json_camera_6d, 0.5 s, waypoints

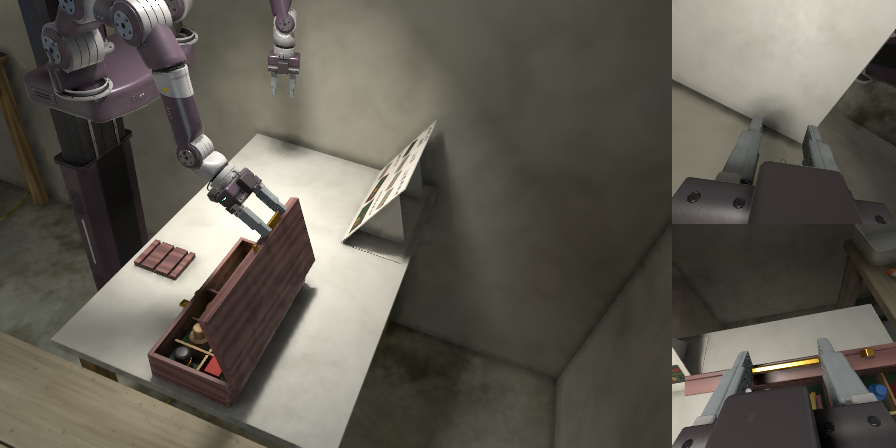R -143 -10 1139, 73 66 19, -35 59 -73, 70. L -168 -420 1607, -10 75 66, -99 -9 -6, 44. Base. Camera 1060, 11 -75 -66
{"right": {"position": [-0.143, -0.010, 1.139], "rotation": [0.591, -0.465, -0.660, -0.350, 0.589, -0.728], "gripper": 0.070}, "left": {"position": [-0.168, -0.420, 1.607], "rotation": [-0.012, 0.658, -0.753, -0.995, -0.086, -0.059], "gripper": 0.044}, "base": [0.000, 0.000, 0.000]}

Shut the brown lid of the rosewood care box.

{"right": {"position": [-0.158, -0.011, 1.145], "rotation": [0.591, -0.465, -0.659, -0.349, 0.589, -0.729], "gripper": 0.064}, "left": {"position": [-0.167, -0.420, 1.607], "rotation": [-0.012, 0.657, -0.754, -0.995, -0.086, -0.059], "gripper": 0.044}, "base": [0.000, 0.000, 0.000]}
